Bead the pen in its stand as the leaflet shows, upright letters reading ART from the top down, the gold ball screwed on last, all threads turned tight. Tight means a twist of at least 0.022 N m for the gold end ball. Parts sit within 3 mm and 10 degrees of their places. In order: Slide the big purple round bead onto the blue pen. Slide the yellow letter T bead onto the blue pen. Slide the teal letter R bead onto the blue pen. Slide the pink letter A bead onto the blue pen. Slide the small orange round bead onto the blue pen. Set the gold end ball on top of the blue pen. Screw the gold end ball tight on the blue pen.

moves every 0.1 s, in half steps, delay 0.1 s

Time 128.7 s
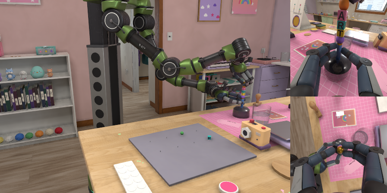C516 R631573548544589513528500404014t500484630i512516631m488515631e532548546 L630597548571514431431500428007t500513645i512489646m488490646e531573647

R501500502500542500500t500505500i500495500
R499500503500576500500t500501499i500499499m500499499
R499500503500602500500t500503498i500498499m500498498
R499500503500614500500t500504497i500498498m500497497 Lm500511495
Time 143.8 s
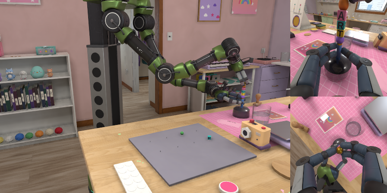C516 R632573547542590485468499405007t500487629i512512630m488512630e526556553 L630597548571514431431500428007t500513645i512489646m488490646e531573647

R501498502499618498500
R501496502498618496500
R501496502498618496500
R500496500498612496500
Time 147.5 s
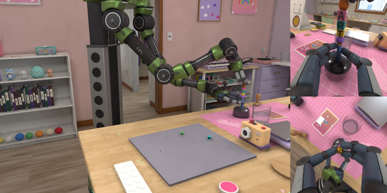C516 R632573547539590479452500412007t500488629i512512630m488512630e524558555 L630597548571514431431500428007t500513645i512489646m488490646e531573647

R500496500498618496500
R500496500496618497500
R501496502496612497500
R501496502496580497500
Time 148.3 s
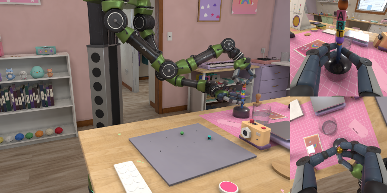C516 R632573546506589455401501488007t500488629i512512631m488512630e530553567 L630597548571514431431500428007t500513645i512489646m488490646e531573647

hold
R497498499498496501500t500501500i500499500m500499500
R497498499499488503500t500501500i500499500m500499500
R497498499499456503500t500498500i500502500m500502500
R496500500499422503500t500497500i500503500m500503500
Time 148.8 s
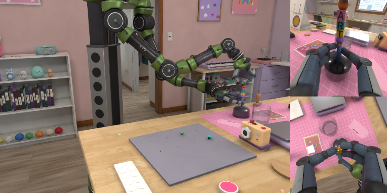C516 R632573546506589455401500486008t500487630i512512631m488512631e529554567 L630597548571514431431500428007t500513645i512489646m488490646e531573647

R496498500500398500500
R496498500499386498500
R496498500501382497500
R496498502502382499500t500499500
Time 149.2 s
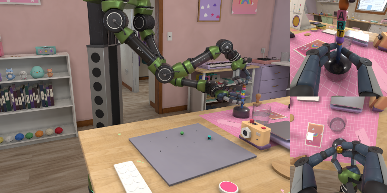C516 R632573547526589463420498440013t500484630i512515631m488515631e524559562 L630597548571514431430500428007t500513645i512489646m488490646e531573647

R496498502502382499500
R498496501503382501500
R497496499503382501500
R497494499503388501500
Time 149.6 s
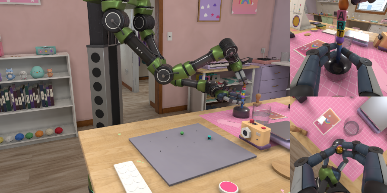C516 R632573547544589487476498403014t500484630i512515631m488515631e525557553 L630597548571514431431500428007t500513645i512489646m488490646e531573647

R496496500504418500500
hold
hold
hold
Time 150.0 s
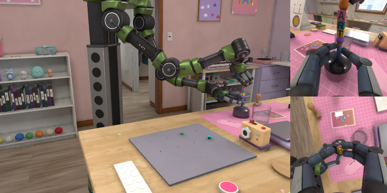C516 R632573548544589512527500404015t500484630i512515631m488515631e532548546 L630597548571514431431500428007t500513645i512489646m488490646e531573647

hold
hold
R498498501498502501500t500505500i500494500m500495500
R498496501498512501500
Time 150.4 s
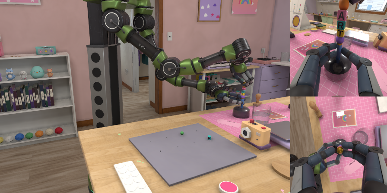C516 R632573548544589513529500404014t500484630i512515631m488515631e532547546 L630597548571514431431500428007t500513645i512489646m488490646e531573647

R499496503498544501500t500505500m500495500
R499498503500578500500t500501499i500499499m500499499
R499500503500602500500t500503498i500498498m500498498
R499498503499614498500t500504497i500497498
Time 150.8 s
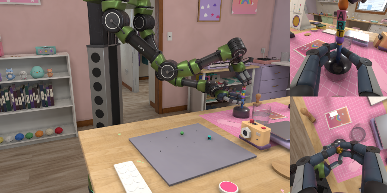C516 R632573547545590500501499400008t500487630i512512631m488512631e529551549 L630597548571514431431500428007t500513645i512489646m488490646e531573647

R499498503499616498500m500497498
R499496503499618498500m500497499
R501496502499618498500
R501496502498618496500
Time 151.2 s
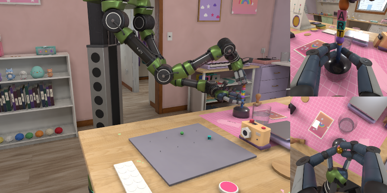C516 R632573547534590472438499422007t500488629i512511631m488512630e524558557 L630597548571514431431500428007t500513645i512489646m488490646e531573647

R501496502498618496500
R500496500498610496500
R500496500496578497500
R500496500496542497500
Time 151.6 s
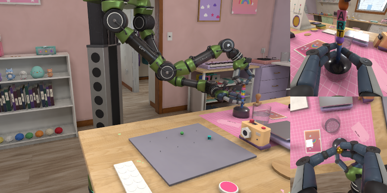C516 R632573546510590457403499476007t500488629i512511631m488512631e528555565 L630597548571514431431500428007t500513645i512489646m488490646e531573647

R498496501497516499500
hold
hold
hold
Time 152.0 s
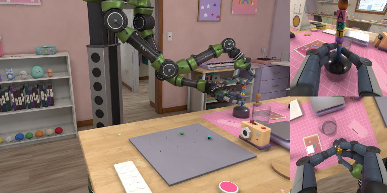C516 R632573546505589455401500488007t500488629i512511631m488512631e530553568 L630597548571514431431500428007t500513645i512489646m488490646e531573647

R497498499500498500500t500502499i500498499m500498499
R496498500500490500500t500499500i500499500m500499500
R496498500500458500500t500498500i500502500m500502500
R496498500500422500500t500497500i500503500m500503500
R496498500500396500500i500504500m500504500
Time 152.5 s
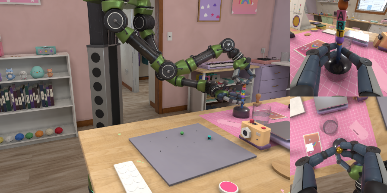C516 R632573546510589456403499475010t500486629i512512631m488513631e529554567 L630597548571514431430500428007t500513645i512489646m488490646e531573647

R496498500502386499500
R496498502502382499500m500501500
R496496502502382499500
R496498502502382499500
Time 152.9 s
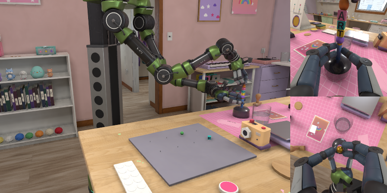C516 R632573547535589471438498421014t500484629i512515631m488516631e524559560 L630597548571514431430500428007t500513645i512489646m488490646e531573647

R496498500502382499500
R497498499504382498500t500499500
R496496500504388500500
R496494500504418500500
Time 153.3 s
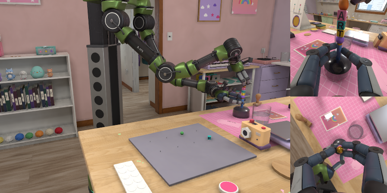C516 R632573547546589499501498400015t500484629i512516631m488516631e527555551 L630597548571514431431500428007t500513645i512489646m488490646e531573647

hold
hold
hold
hold
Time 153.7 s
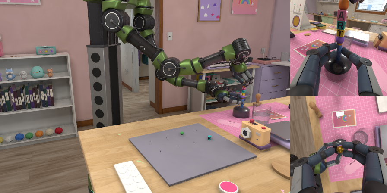C516 R631573548544589513529500404015t500483629i512516631m488516631e532548546 L630597548571514431431500428007t500513645i512489646m488490646e531573647

hold
R501500502498502501500t500505500i500494500m500495500
R501502502498510501500
R502500504498542501500t500505500i500494499m500495500
R499500503498578501500t500501500i500499499m500499499
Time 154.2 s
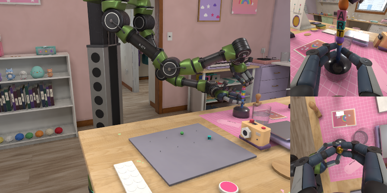C516 R632573548544589512527500404009t500486630i512512631m488513631e532548546 L630597548571514431431500428007t500513645i512489646m488490646e531573647

R499500503500604500500t500502498i500498498m500498498
R499500503500614500500t500503498
R499498503501618497500t500503498
R499498503501618497500i500497499m500497499
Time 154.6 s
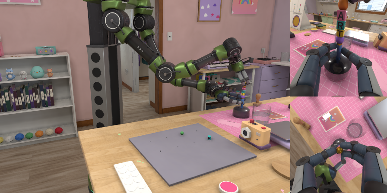C516 R632573547543590489476499403007t500487629i512511631m488512630e526556553 L630597548571514431431500428007t500513645i512489646m488490646e531573647

R500498500499618498500
R500498500499618498500
R501496502498618496500
R501496502496612497500
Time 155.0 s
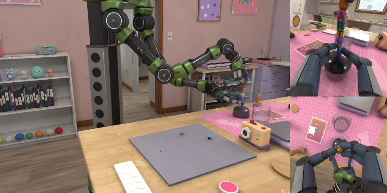C516 R632573546525590465420499440007t500487629i512511630m488512630e525558561 L630597548571514431431500428007t500513645i512489646m488490646e531573647

R501496502496580497500
R499496503496544497500
hold
hold
